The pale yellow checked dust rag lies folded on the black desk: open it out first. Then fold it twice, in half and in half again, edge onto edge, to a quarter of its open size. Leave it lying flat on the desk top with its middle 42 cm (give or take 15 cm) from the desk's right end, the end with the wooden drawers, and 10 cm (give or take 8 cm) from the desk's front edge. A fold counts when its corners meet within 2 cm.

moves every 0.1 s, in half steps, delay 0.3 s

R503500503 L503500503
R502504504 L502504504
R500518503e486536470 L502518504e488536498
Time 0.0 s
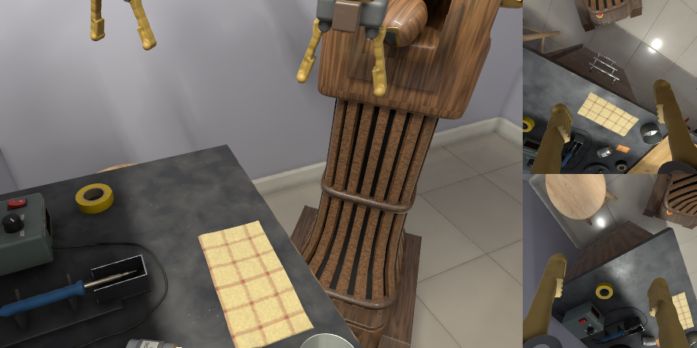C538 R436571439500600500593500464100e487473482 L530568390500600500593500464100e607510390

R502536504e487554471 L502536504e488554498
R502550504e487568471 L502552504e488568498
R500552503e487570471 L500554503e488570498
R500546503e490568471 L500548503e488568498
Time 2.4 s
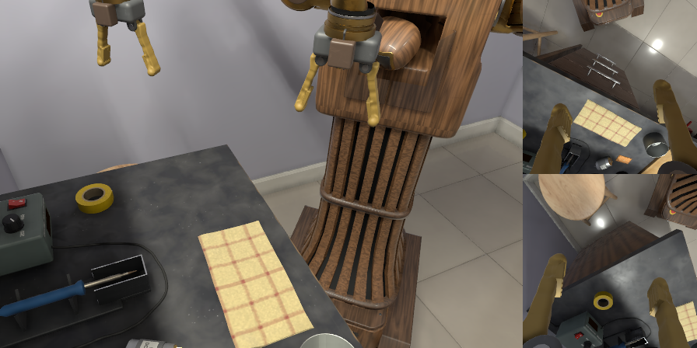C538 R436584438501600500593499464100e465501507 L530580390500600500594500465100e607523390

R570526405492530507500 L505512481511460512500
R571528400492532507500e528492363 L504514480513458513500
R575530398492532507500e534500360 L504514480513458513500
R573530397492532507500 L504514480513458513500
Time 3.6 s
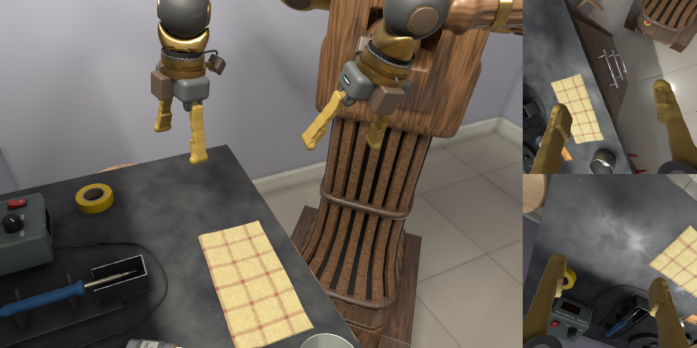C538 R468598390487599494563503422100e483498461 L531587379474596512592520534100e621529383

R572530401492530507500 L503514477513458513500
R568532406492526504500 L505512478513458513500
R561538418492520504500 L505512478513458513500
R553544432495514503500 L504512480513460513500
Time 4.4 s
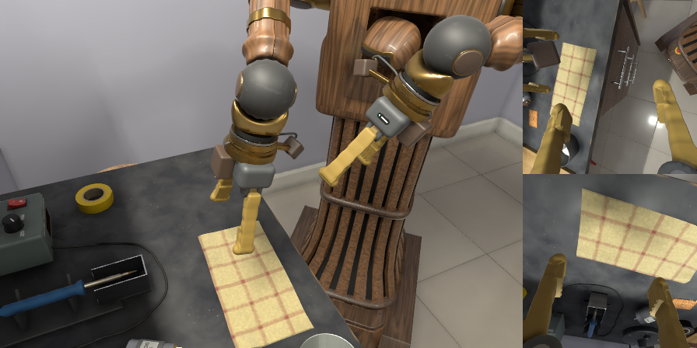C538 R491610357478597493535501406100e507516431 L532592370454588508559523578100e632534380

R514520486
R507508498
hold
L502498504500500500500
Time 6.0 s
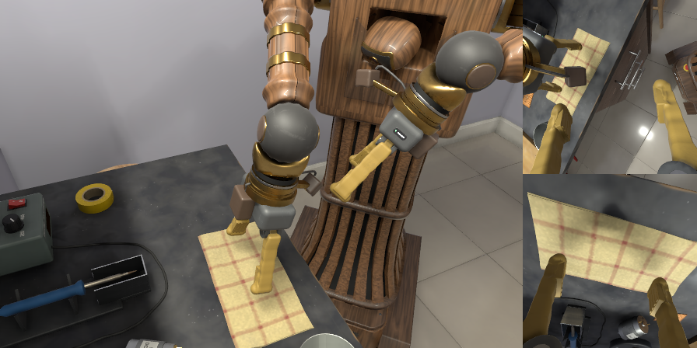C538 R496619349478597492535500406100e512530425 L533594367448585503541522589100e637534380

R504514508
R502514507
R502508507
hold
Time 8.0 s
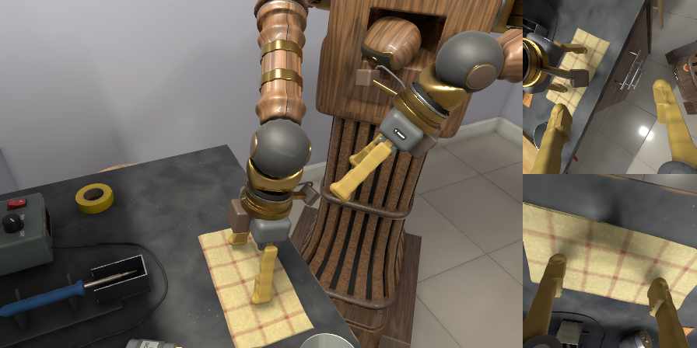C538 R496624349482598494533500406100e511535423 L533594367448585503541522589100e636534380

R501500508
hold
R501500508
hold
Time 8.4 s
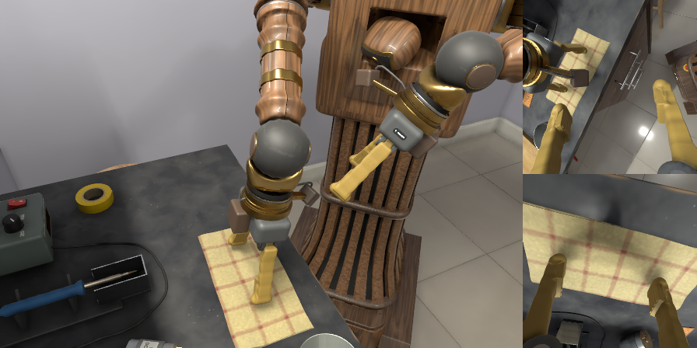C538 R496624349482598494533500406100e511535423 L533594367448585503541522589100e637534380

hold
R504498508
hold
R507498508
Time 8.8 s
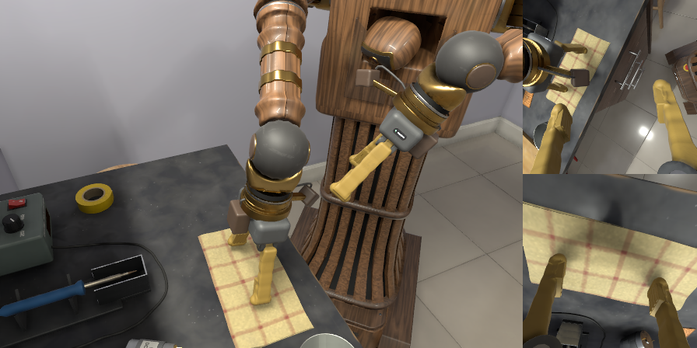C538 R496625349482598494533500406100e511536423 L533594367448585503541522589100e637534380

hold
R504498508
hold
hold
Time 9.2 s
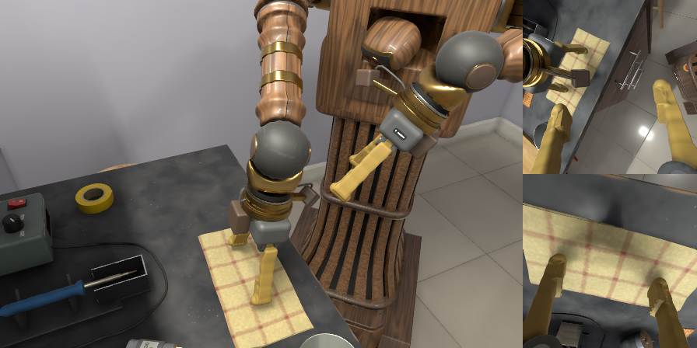C538 R497625349482598494533500406100e511536423 L533594367448585503541522589100e637534380

R502500510
R502502510
hold
R502500507
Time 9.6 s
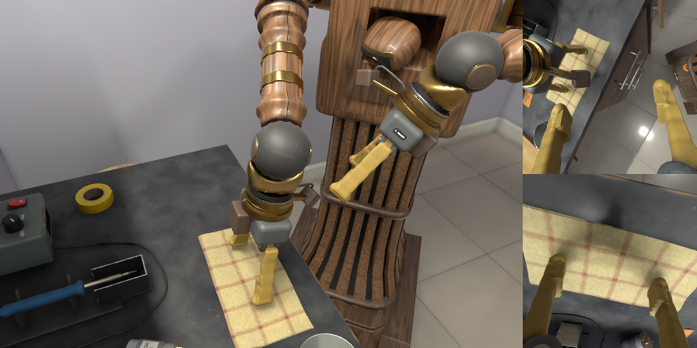C538 R497625349482598494533500406100e511536423 L533594367448585503541522589100e637534380

hold
hold
hold
hold
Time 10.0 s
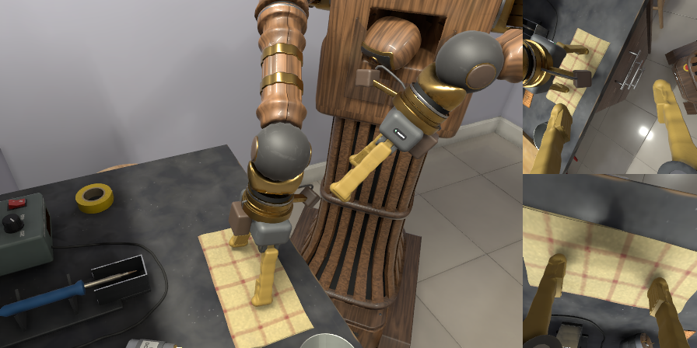C538 R497626349482598494533500406100e511536423 L533594367448585503541522589100e637534380

hold
R501496508
hold
hold
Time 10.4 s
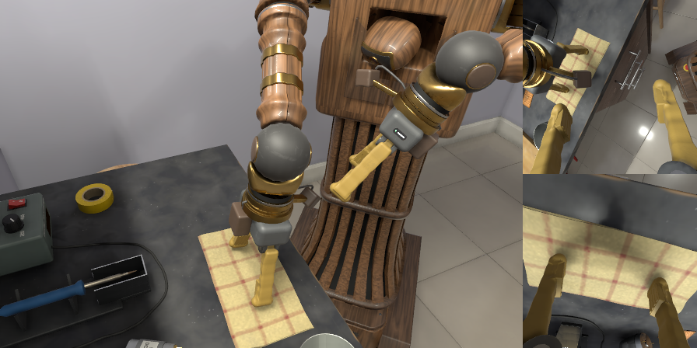C538 R497626349482598494533500406100e511536423 L533594367448585503541522589100e637534380

R499500507
R496504505
R496508502
R496508502
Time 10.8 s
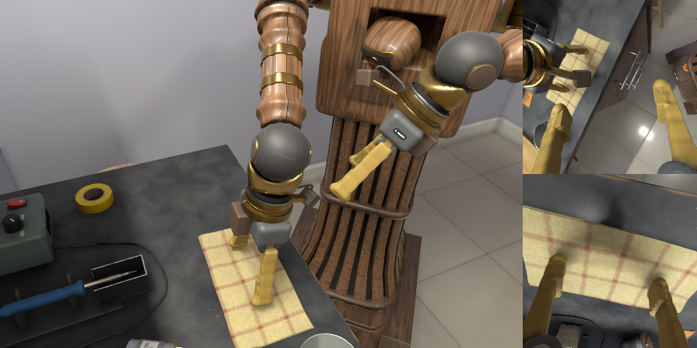C538 R497626349482598494533500406100e511536423 L533594367448585503541522589100e637534380

hold
hold
hold
hold
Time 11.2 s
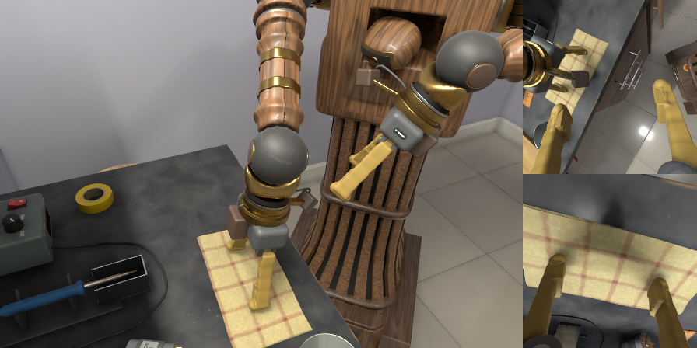C538 R496626348483598494533500406100e511538423 L533594367448585503541522588100e637534380

hold
hold
hold
hold
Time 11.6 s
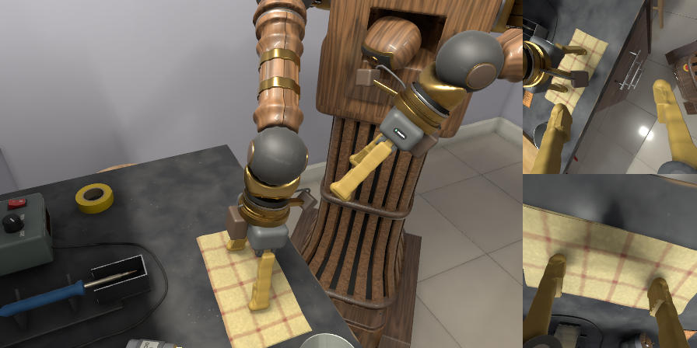C538 R496626347483598494533500406100e511539423 L533594367448585503541522588100e636534380

hold
hold
R496506517500492500500 L497500503502496501460
R490504525500484500500 L496504505503494503460
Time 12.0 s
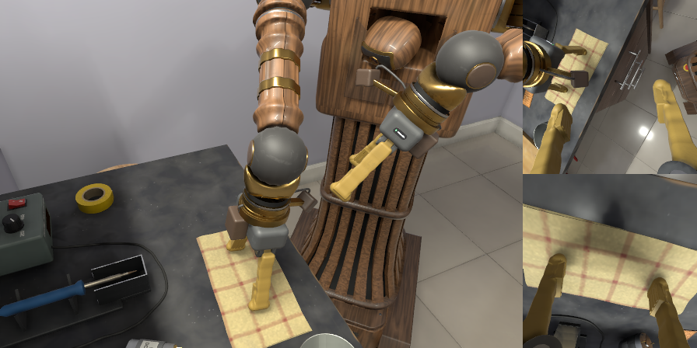C538 R496626347483598494533500406100e511539423 L533594367448585503541522588100e636534380

R481504539500474500500 L495506506502490504460
R477502548500466500500 L495506506502490504460
R476502552500458500500e452490515 L495506506502488504460
R474502554500454500500 L494508508505486504472
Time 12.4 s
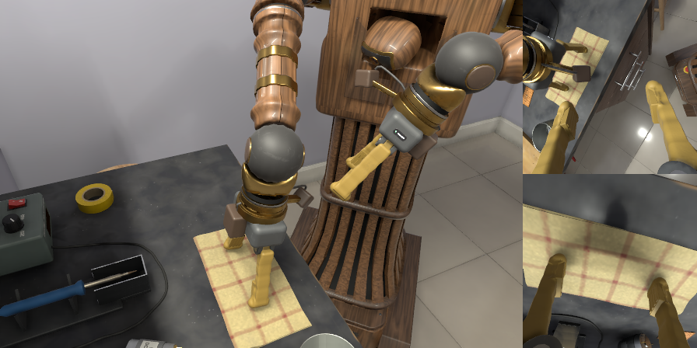C538 R494626350483598492540500409100e508535424 L532595367447584503538521590065e636534379

R474502551500454500500 L492510509506482505500
R475502549500454500500 L491512508505482507500
R478504546500454500500 L492512509505480507500
R479502545500452500500 L490512510505480507500
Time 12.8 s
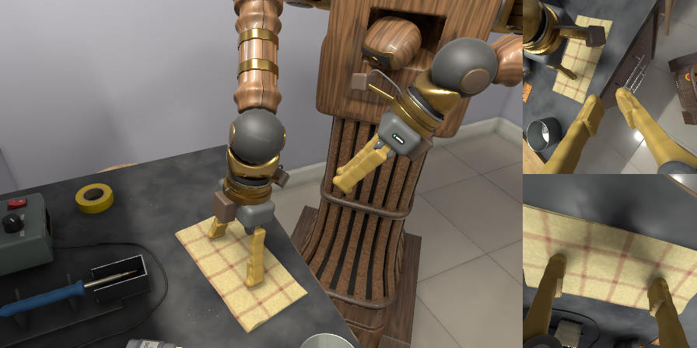C538 R490626357485598489560500420100e503528428 L531596368445583501531520593018e636534380

R479502542500452500500 L490512510505480507500
R481504539500452500500 L490512510505480507500
R484504536500454500500 L492512509506480505500
R487504536500454500500 L492512509506480505500
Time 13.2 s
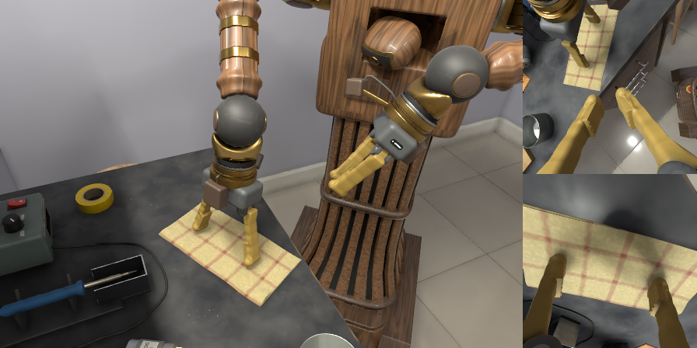C538 R486626365489598485582500442100e493521434 L529599369441581496518517597018e635533380

R489504535500454500500 L491514511506480505500
R494504533500452500500 L490514510505480507500
R498504532500452500500 L490512510505480507500
R502504530500452500500e456536513 L491512511505480507500
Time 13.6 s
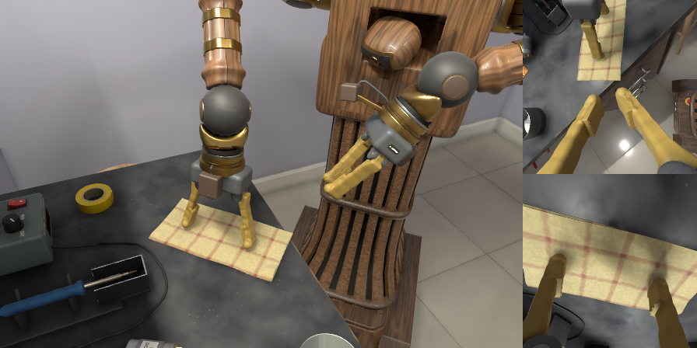C538 R483626370494598482594500467100e486520439 L527601370439579492505514599018e633532380

R504504527502454501500e457540512 L493514512506480505500
R503504525502454501500e460542508 L493514512506480505500e476516498
R499504520500454500500 L492516509506480505500e477518497
R495504516500452500500 L492514509505482507500e477522497
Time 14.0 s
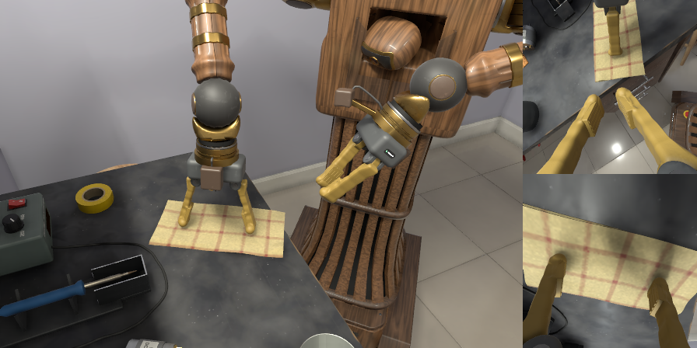C538 R483626374498598481600500491100e481519443 L526603371437577488494511599018e632531380

R491504511502454501500 L493514512505482507500
R492502507502458501500 L492514509505482507500
R493502505500466500500 L492514509506482505500
R493502505500474500500 L494512508506482505500
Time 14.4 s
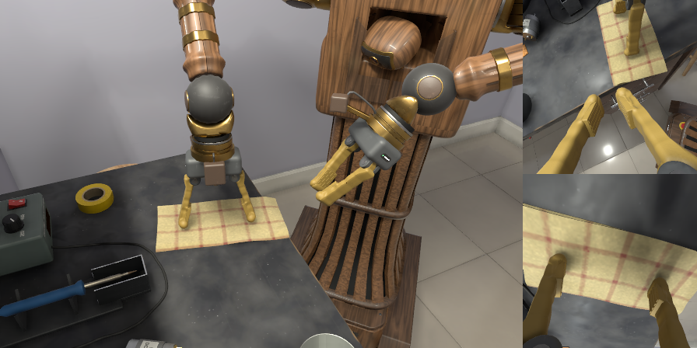C538 R482626377503598482598500519100e474522447 L524605371436575483482507598018e629532380

R496502505500484500500 L495510509505484504500
R499496504 L497508507502488504500
R502484504 L497508507503490503500
R502470504 L497506507503492503500
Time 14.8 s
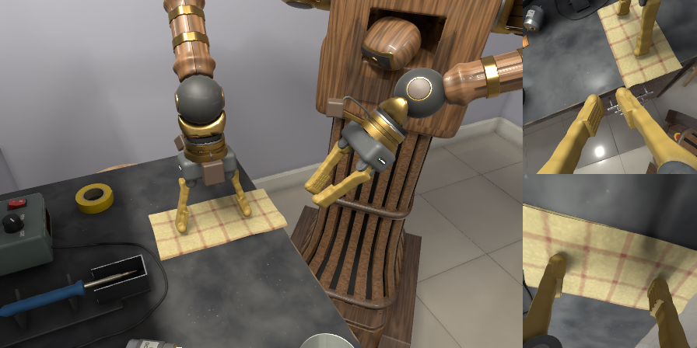C538 R481626377507598483593500537100e470525449 L522608372436574479471502596018e628536380

R503472503
R502482504
hold
hold
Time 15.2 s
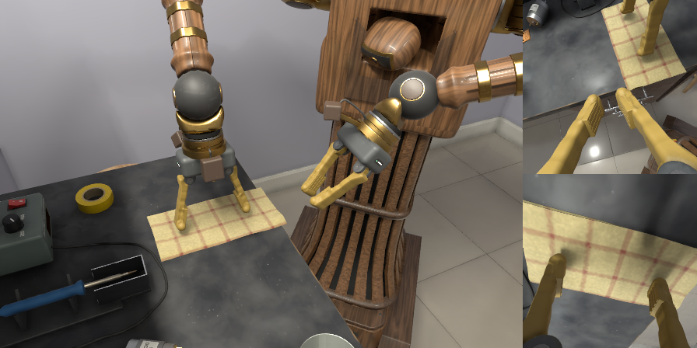C538 R481624377507598484592500539100e470525450 L521609373436573476466500594018e627539379

hold
hold
hold
L503502505
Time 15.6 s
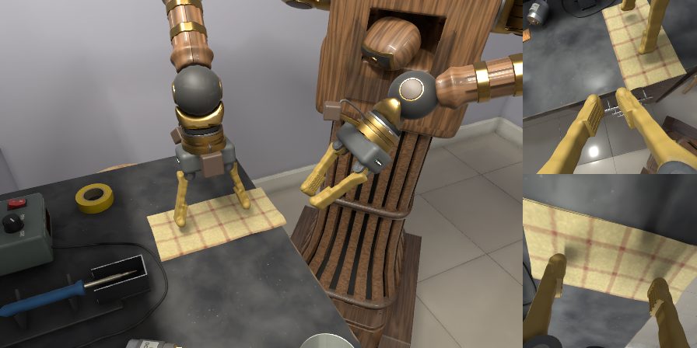C538 R481623377507598484592500539100e470524451 L521609373436573476465500594018e627540379

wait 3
R497490503499506502460 L499508507
R493482502499516502460 L498516509
R489474501496526502460 L497522510
R483474502496534502460 L497522510500498500500
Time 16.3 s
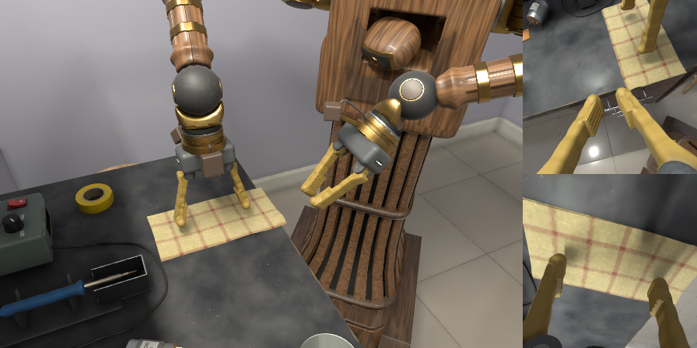C538 R481623377507598484592500539100e470524451 L522609373436573476465500594018e627540379

R479478501496538502460 L491520514
R476486501496542502472 L488518518
R474494500496544502500 L482516522
R473498501496544502500 L479516526
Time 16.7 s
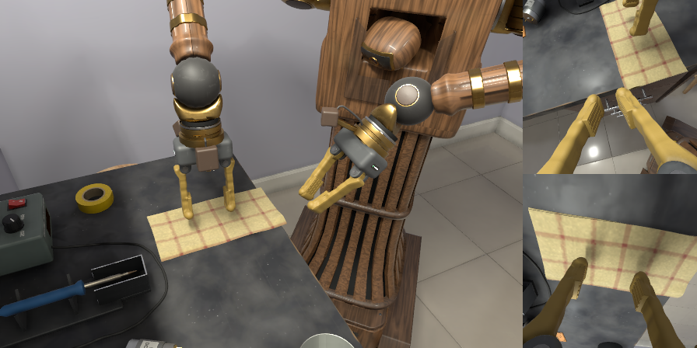C538 R479619377504598481596501527046e471520452 L521612373436573476465500594018e626542379

R472500500495542503500e512518476 L476516530
R470500502495542503500e510520475 L475514531
R472502503496542502500e513520472 L474510533
R472502503496542502500e518518468 L471508533
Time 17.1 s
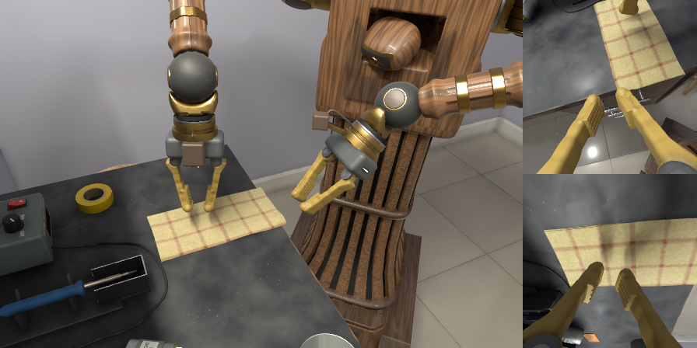C538 R474618376498598479600502501018e474516451 L518615376436573476465500593018e622545379

R473502501494544501500e519520467 L469506534
R472502500493544502500e519522467 L469504534500498500500
R473500501495544503500e518524468 L471504533
R473500501495542503500e516526467 L471504533
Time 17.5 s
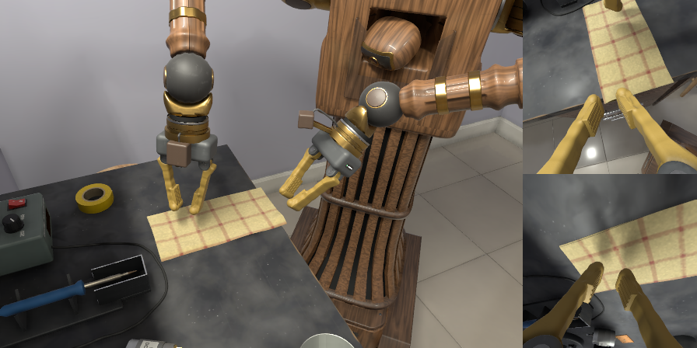C538 R469618376492597477597502475018e476515450 L513617381436573476464500593018e616548380

R472500503496542502500 L471504533
R472502500496542502500 L472504534
R472502503496542502500 L474502533
R473502501495542503500 L477502528
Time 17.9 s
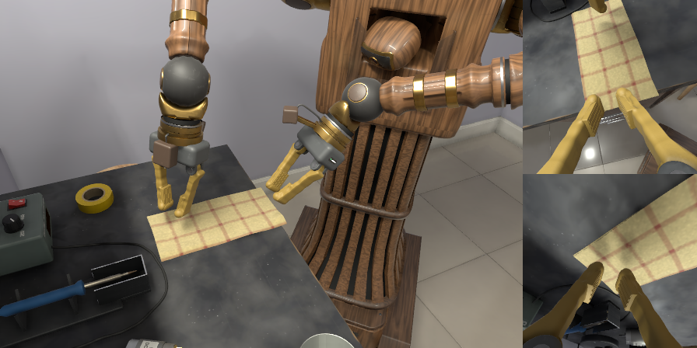C538 R464619376485596477587502450018e481514447 L507618386436573475464500593018e610549382

R473500501495542503500 L481502523
R475502503496538502500 L484502520
R480500502496532502500 L485502519
R486500504497524500500 L488502518
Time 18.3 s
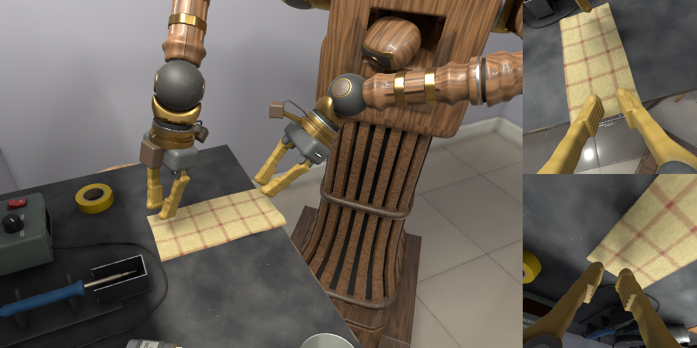C538 R458620375478596480571501430018e484514444 L502619391436573475464500593018e604551384

R492498504499514502500 L493502515
R497498503
hold
hold
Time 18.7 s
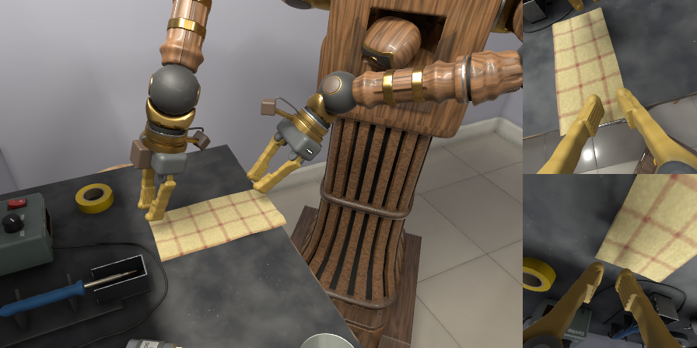C538 R454620375474595483555500416018e487515441 L499619394436573475464500593018e600551386

hold
R507514503 L501512498500498500500
R513526503 L501524496
R514532501 L501530496
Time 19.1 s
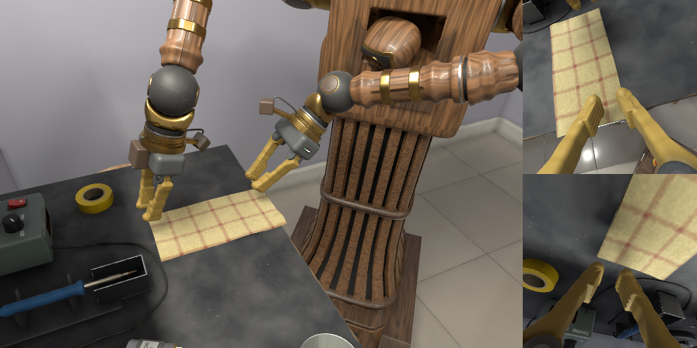C538 R454620375473595483552500415018e488515441 L498620395436573475464500593018e600552386

R509526502 L503524500
R504514501 L502516504
R503506503
hold
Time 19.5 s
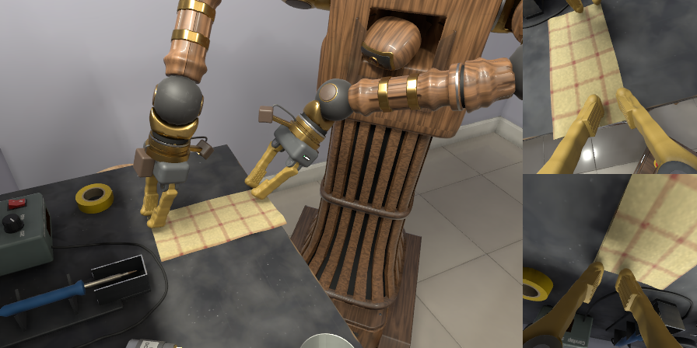C538 R455624375473595484553500415018e488517439 L498623394436573475463500593018e599554386

hold
R502502504500500500491 L502502501498500499491
R500504503500500500491 L502502501498500499491
R500504503500500500491 L502502501500500500493
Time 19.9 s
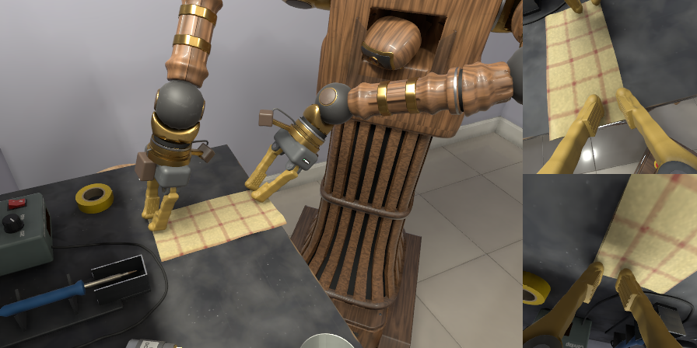C538 R455625375473595484553500415018e489518438 L498625394436573475463500593018e599556386

hold
R502502504498500499495 L500500503500500500495
hold
hold
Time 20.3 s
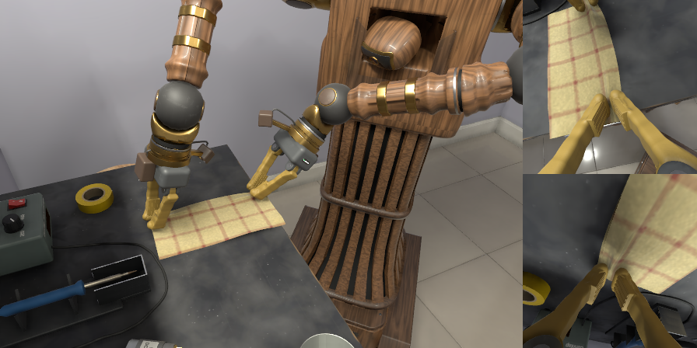C538 R455626375473595484552500415008e489519438 L498625394436573474463500593003e599556386

hold
hold
R506488502 L502488501
R509474502 L503474500
R513460497 L505462494
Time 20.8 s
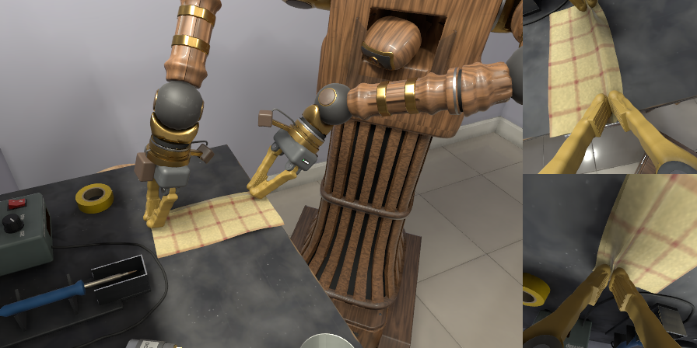C538 R455626375473595483552500415002e488519438 L498625394436573474463500593000e599556386

R513452493 L506456489
R513452487 L507456485
R513456484 L507460485
R509470489 L506474489
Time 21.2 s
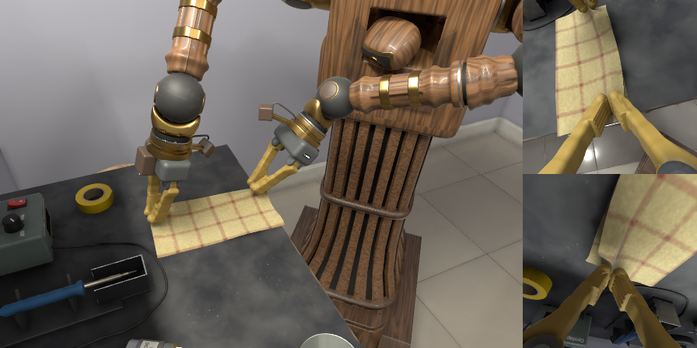C538 R456621374473595483552500415001e489515440 L498620392436573474463500593000e600552386

L505486497
hold
R503498503
hold
